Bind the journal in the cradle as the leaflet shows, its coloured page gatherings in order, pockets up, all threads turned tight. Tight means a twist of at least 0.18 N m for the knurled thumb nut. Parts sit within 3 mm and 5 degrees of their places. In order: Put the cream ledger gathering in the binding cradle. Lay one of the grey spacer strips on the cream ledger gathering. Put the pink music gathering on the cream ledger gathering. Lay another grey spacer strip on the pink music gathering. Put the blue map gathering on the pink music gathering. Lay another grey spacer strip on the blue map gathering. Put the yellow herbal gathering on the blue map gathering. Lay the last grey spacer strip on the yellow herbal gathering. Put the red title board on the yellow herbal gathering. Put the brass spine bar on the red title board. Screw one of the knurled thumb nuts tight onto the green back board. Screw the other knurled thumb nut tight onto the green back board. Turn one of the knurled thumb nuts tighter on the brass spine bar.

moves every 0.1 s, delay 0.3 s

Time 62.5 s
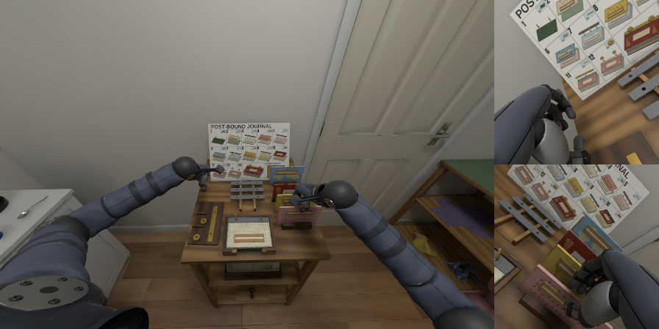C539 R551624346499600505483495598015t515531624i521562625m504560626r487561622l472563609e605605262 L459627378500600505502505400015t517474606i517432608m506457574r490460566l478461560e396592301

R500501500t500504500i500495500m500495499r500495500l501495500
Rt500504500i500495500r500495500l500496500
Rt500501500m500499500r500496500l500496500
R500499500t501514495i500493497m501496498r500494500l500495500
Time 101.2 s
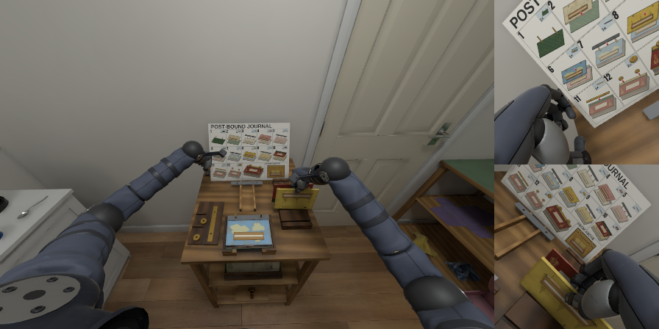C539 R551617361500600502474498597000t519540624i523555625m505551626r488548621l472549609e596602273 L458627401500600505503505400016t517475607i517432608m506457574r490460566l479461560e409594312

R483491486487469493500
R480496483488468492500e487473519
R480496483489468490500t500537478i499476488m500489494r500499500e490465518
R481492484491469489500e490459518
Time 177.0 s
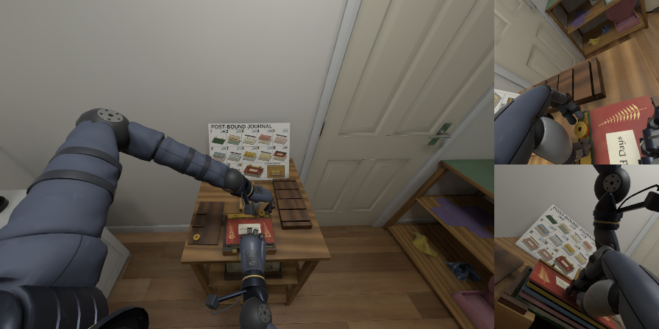C539 R503637323498569572498428569000t513549621i521551626m504553626r487551622l472553609e549635205 L517634347500600500408500462029t516475624i524431625m506431625r490460566l479461559e429540332

L500501501500491500500
L500500500500489500500
L501500500500473501500e505515503
L501500500500456501500
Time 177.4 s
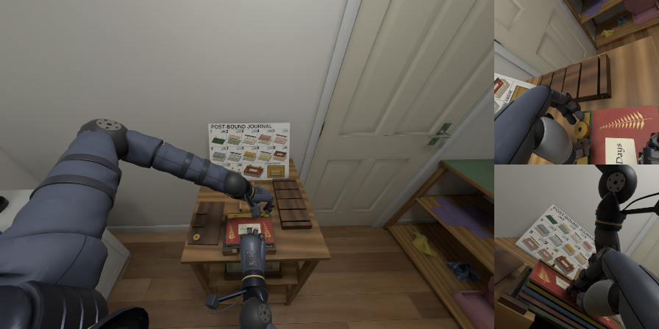C539 R503637323498569572498428569000t512549621i521551626m504553626r487551622l472553609e550635205 L517634347500600500414500449029t516475624i524431625m506431625r490460566l479461559e426546332

L501500500501447500500e530520509
L501501501501443500500
L502500501500442501500e549516508
L501500500500442501500
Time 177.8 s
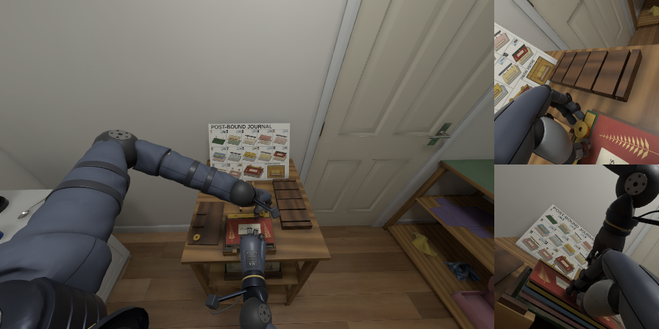C539 R503637323498569572498428569000t512549621i521551626m504553626r487551622l472553609e550635205 L517634347500600499449499414029t516475624i524431625m506431625r490460566l479461559e428553333

L501501499500443501500e545518501
L500502499499443501500e542516498
L500503500499443501500e545499497
L501503500500444501500e539487497
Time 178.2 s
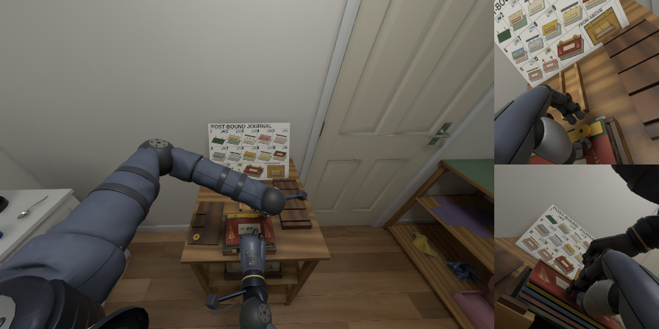C539 R502637323498569572498428569000t513548621i521551626m504553626r487551622l472553609e549635205 L517633347501600500533500406029t516475624i524431625m506431625r490460566l479461559e447560336

Re500500500 L501502500500462501500
L501502500500485501500
L499502501
hold
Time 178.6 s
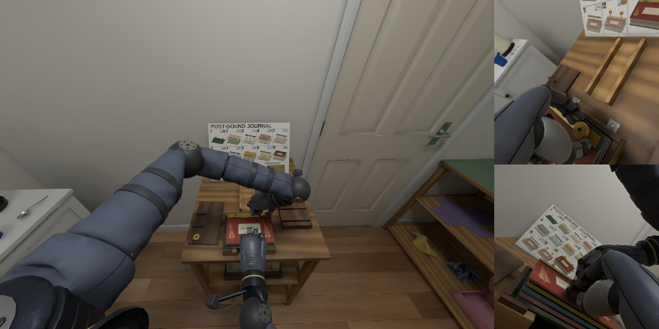C539 R502636323498569573498427569000t513549621i521551626m504553627r487551622l472553609e549635205 L517634347500600500592500461029t516475624i524431625m506431625r490460566l479461559e465561335

L500501500
hold
Lt499499500i500502500m500501500
L500500501500501500500t499497500i500504500m500504500
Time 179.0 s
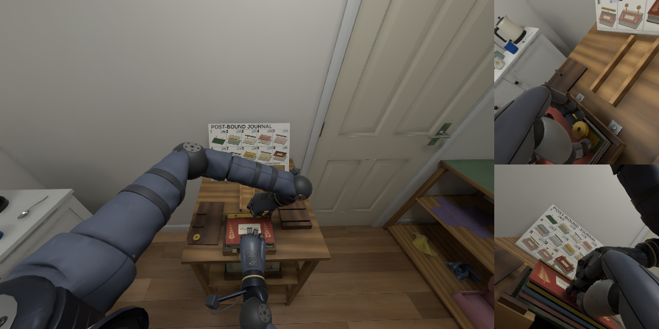C539 R503637323498569572498428569000t512549621i521551626m504553626r487551622l472553609e549635205 L517635347499600500594501466030t516476624i524431625m506431625r490460566l479461559e467562334

L500499501500502500500i500504500
L500499501500503500500t500497500i500505500m500504500
L500499501500504500500t500497500i500505500m500504500
L500499501500512500500i500505500m500504500
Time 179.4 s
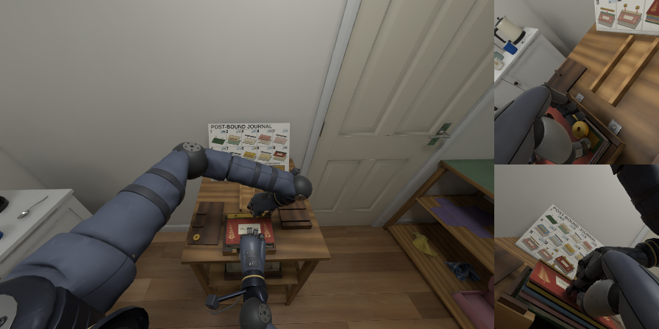C539 R503637323498569572498427569000t512549621i521551626m504553626r487551622l472553609e549635205 L517635347500600500594500465025t515474624i524434625m506433625r490460566l479461559e467562334

L500499500500522500500i500502500m500501500
L500500500500535500500t502483495i498509497m500507497r500500498l500500499e486486503
L500500500500548500500t503468487i497516493m499514493r500500497l500500497
L500500500500554500500t504462482i497520491m499518491l501500497e469480503
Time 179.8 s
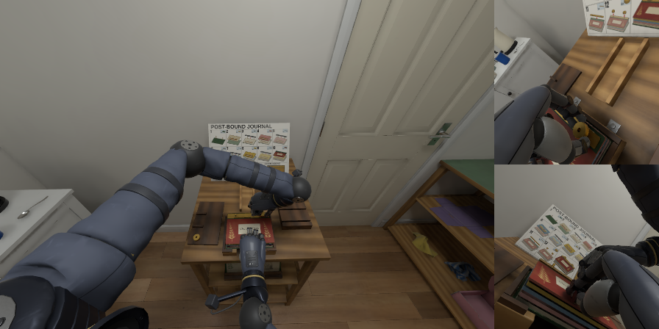C539 R502637323498569572498428569000t512549621i521551626m504553626r487551622l472553609e549635205 L517634347500600500588500452020t515472624i524438626m506437625r490460566l479461559e466561335

L500500501499556500500r500500497
L499499501499556500500t504462482i496520492m500518492r500500497l501499498e459480499
L499499501500556499500l501499498
L499500501500556499500r500500497l500500498e455484494
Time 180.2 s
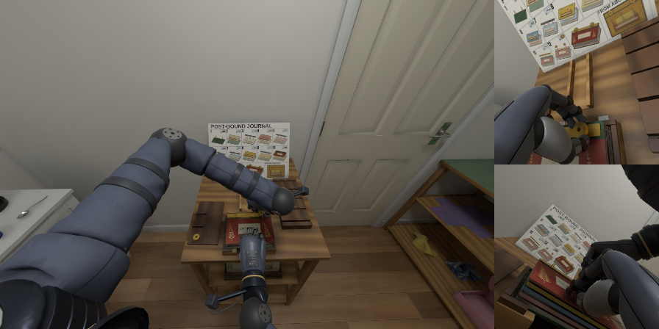C539 R502636323498569573498427569000t512549621i521551626m504553627r487551622l472553609e549635205 L517634347499600500534500406016t516469623i525439625m505439624r490460563l479461556e457553336

Re500500500 L499500500500556500500i498521491l500500498
L499500500500552500500e476480492
L500500500499548499500t502463482i498522491m500518491r500499498l500499498
Rm500495498 L500500501499539499500
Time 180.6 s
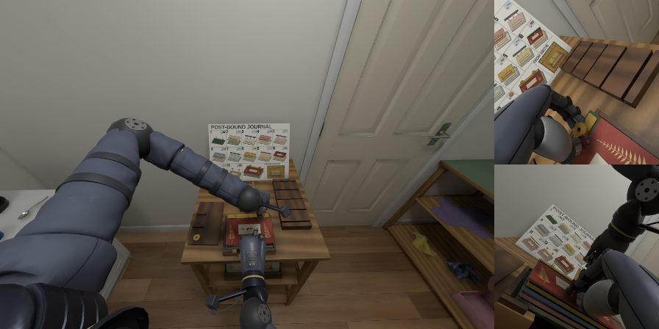C539 R503638323498569572498428569000t512548621i521551626m504553626r487551622l472553609e549636205 L517635347499600500450500413016t517469624i522438625m505439625r490460560l479461554e438547335

L500500501499524499500
L500500501499513500500i494520492m499519490r499499498l500499499
L500500501500509500500e512490499
L500500501500508500500e506495499
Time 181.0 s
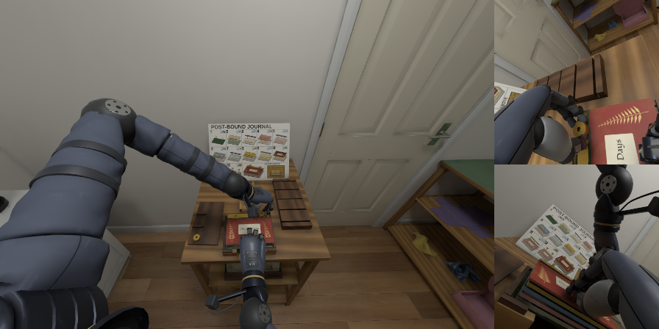C539 R503637323498569572498428569000t512549621i521551626m504553627r487551622l472553609e549635205 L517635347500600501408500461015t515469624i526440625m506438625r490459558l479460552e434535332

L500500501500507500500t505463482i497521491r500498499e503499500
L500500502500507501500e499503501
L500500501500508500500e494506501
L501500500500509500500e487512501
